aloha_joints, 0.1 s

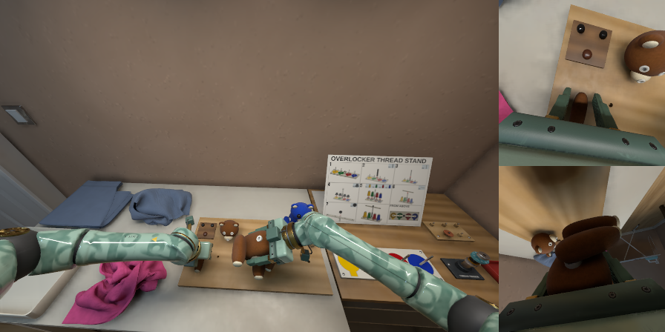R joints 37 33 -58 105 96 -59 -30, 390 6 141, 0 82 -58, -100 0 0, 74. L joints 62 44 -101 110 53 -76 -75, 417 191 31, 34 -1 -94, 0 -100 1, 41. Torso joints 368. Base. Camera 142 4 657, 79 4 -62, 5 -100 0
[1.085, 0.774, -1.758, 1.917, 0.933, -1.323, -1.310, 0.37, 0.651, 0.582, -1.016, 1.837, 1.668, -1.027, -0.523, 0.67, 0.368, 0.000, 0.000, 0.000]

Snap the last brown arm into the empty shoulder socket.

[1.087, 0.770, -1.760, 1.919, 0.939, -1.339, -1.303, 0.01, 0.651, 0.582, -1.016, 1.838, 1.669, -1.027, -0.523, 0.59, 0.368, 0.000, 0.000, 0.000]
